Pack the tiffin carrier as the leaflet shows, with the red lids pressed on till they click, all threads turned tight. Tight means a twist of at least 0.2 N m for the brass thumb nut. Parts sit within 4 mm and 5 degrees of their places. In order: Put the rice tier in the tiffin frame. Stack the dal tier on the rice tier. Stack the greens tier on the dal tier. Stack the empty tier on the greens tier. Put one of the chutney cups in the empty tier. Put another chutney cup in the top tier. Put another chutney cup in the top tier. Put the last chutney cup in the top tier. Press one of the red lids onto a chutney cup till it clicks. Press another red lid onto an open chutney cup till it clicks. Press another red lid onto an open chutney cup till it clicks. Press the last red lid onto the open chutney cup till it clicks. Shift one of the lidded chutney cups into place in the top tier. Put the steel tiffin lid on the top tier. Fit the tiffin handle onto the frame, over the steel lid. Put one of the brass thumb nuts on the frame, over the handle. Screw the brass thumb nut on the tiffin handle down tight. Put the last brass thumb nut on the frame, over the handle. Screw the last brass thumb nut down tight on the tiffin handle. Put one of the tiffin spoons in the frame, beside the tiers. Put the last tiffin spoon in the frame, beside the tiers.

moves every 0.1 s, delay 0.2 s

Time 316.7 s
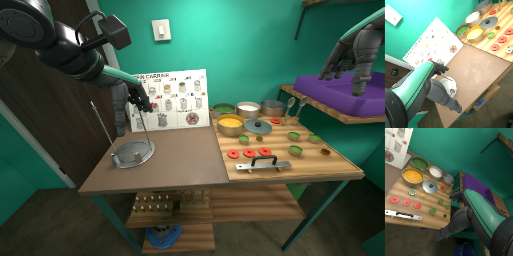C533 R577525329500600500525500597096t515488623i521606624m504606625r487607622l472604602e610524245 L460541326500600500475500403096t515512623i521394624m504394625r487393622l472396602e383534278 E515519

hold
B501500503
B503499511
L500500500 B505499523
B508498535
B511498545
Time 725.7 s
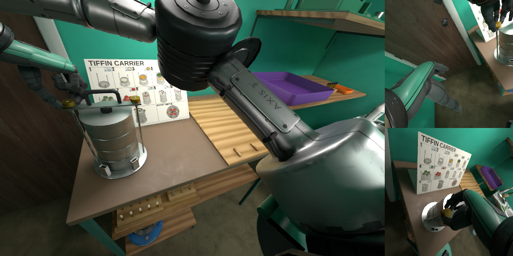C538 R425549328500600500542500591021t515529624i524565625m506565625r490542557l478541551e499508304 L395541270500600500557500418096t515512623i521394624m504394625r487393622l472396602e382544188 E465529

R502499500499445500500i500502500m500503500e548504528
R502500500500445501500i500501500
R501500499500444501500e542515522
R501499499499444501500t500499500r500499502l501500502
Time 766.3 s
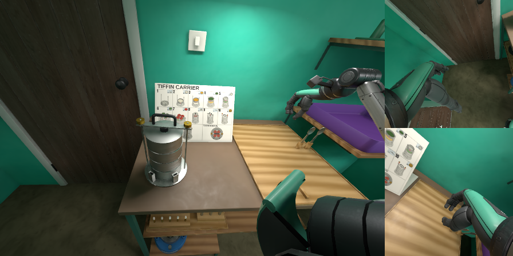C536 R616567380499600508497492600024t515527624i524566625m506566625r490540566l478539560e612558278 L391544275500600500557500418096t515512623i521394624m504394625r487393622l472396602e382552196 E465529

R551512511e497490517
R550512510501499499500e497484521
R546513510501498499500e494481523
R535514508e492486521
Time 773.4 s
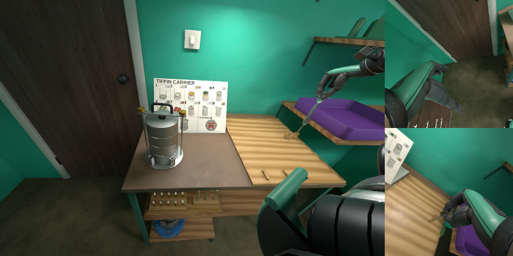C535 R634545384499599510493490599001t515537624i524553625m506552625r490543556l478542551e609546293 L391544275500600500557500418096t515512623i521394624m504394625r487393622l472396602e381552197 E465529

R499500502 B459517498
B471512498
B484506499
hold
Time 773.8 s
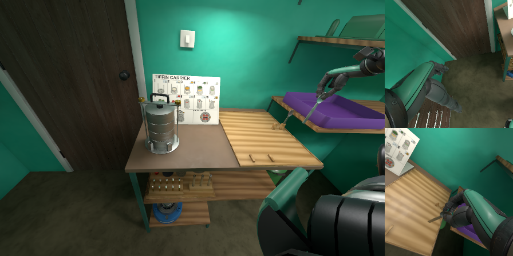C535 R633545384499599511493489599001t515537624i524553625m506552625r490543556l478542551e608546295 L391544276500600500557500418096t515512623i521394624m504394625r487393622l472396602e381552199 E465529

hold
hold
hold
hold
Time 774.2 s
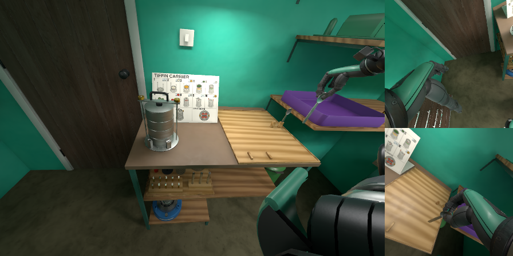C536 R634546384499600510493490599001t515537624i524553625m506552625r490543556l478542551e609545291 L391544275500600500557500418096t515512623i521394624m504394625r487393622l472396602e382552196 E465529

hold
hold
hold
hold
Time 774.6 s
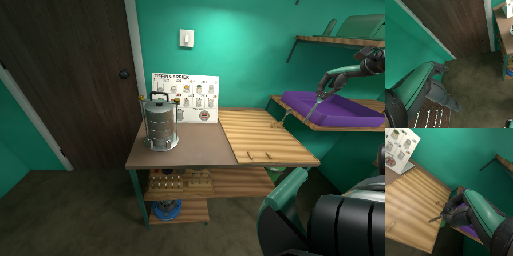C535 R634545384499599510493490599001t515537624i524553625m506552625r490543556l478542551e609546293 L391544275500600500557500418096t515512623i521394624m504394625r487393622l472396602e382552197 E465529

hold
R486500496501501500500
R471502494501503500500
R459504492501504500500t500508498m500495498
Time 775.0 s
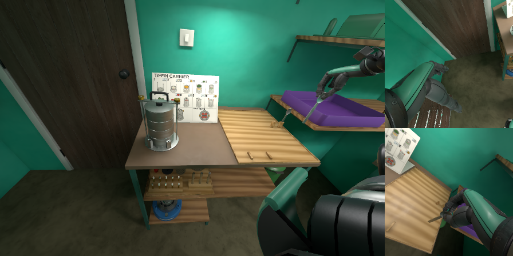C536 R633545384499599510493490599001t515537624i524553625m506552625r490543556l478542551e609545292 L391544275500600500557500418096t515512623i521394624m504394625r487393622l472396602e382552196 E465529

R451504492501505500500t500509497i499498499m500494497
R448504491501505500500t501510497i499497499e502515487
R447504491501505500500t500511497m499493496e501511491
R447504491501505500500t500510497e501507493
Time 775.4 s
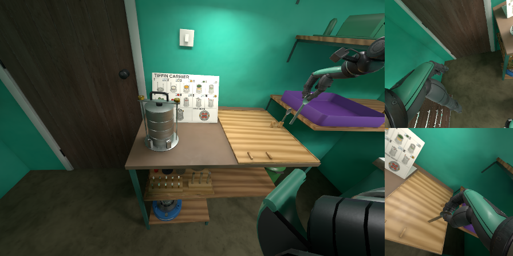C536 R612547380501599513501487599001t515537624i524553625m507552625r490543556l478542551e611554284 L391544275500600500557500418096t515512623i521394624m504394625r487393622l472396602e382552197 E465529

R448505491501505500500e501504495
R448504491501505500500e500501500
R448505491501505500500e499498504
R448505492501505500500
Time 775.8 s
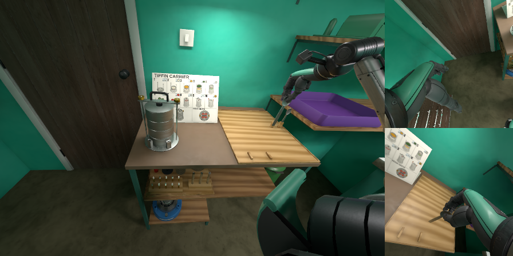C536 R589549377503599515508485598001t515537624i524554625m506552625r490543556l478542551e612555282 L391544275500600500557500418096t515512623i521394624m504394625r487393622l472396602e382552197 E465529

R448504492501505500500
R448506492501505500500
R447506492501505500500
R447505492501505500500
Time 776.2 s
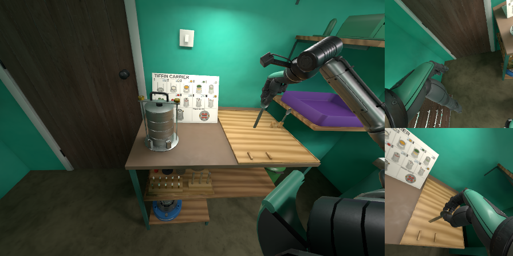C535 R570551374505598517515483597000t515537624i524554625m506552625r490543556l478542551e611553285 L391544275500600500557500418096t515512623i521394624m504394625r487393622l472396602e382552196 E465529

R448505492502505500500
R448505492502505500500
R448505493501505500500
R448506493501505500500
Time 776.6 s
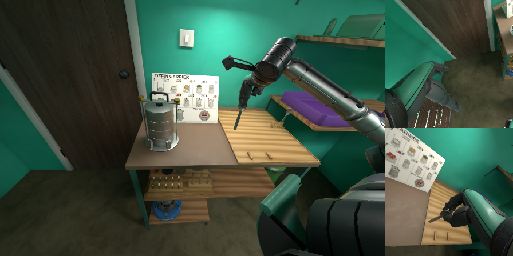C535 R547553370507598519522480595000t515537624i524554625m506552625r490543556l478542551e608544295 L391544275500600500557500418096t515512623i521394624m504394625r487393622l472396602e382552196 E465529

R448506493501505500500
R448506493501505500500e462472533
R448506494501505500500e457470531
R449506495502506500500
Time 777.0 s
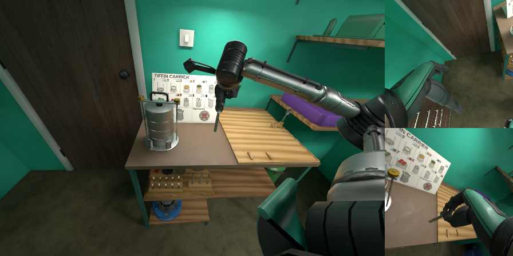C535 R524556367509598520529478593000t515537624i524554625m506552625r490543556l478542551e596533310 L391544275500600500557500418096t515512623i521394624m504394625r487393622l472396602e382552196 E465529

R448507494502505500500
R448507494502505500500
R448508495501505500500e444483516
R448508495501505500500e440475508
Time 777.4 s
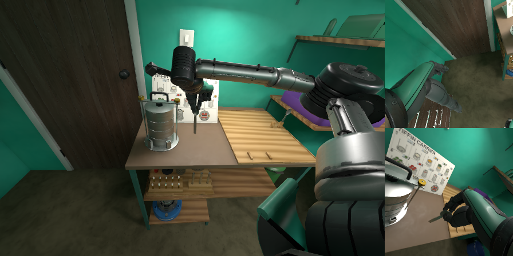C535 R502559365511597522537475590000t515537624i524554625m506552625r490543556l478542551e576522323 L391544275500600500557500418096t515512623i521394624m504394625r487393622l472396602e382552196 E465529

R448508496502505500500e438473501
R448508497502505500500e439480497
R448510498502505500500e439494496
R448511500502505500500e440504494
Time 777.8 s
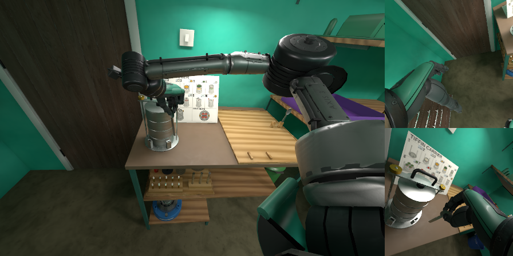C536 R480563363514596523544473586000t515537624i524554625m506552625r490543556l478542551e550513327 L391544275500600500557500418096t515512623i521394624m504394625r487393622l472396602e382552197 E465529

R450514502501504500500e443511492
R454517506501504500500
R461519511502504500500
R478519516502503500500
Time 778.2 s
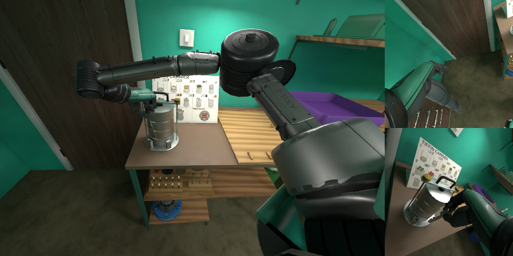C535 R458568364516596524550471582000t515537624i524554625m506552625r490543556l478542551e524514324 L391544276500600500557500418096t515512623i521394624m504394625r487393622l472396602e382553196 E465529

R495516518501502500500
R504510513
R504504506t499508497i499497499m500495497
Rt498507498i499498500m500495498
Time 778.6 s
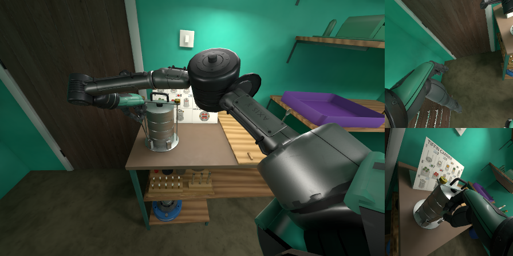C535 R450576370518595524554470579000t515537624i524554625m506552625r490543556l478542551e510522321 L391545276500600500557500418096t515512623i521394624m504394625r487393622l472396602e382553196 E465529

R501500500501500500500
hold
Rm499495497
hold
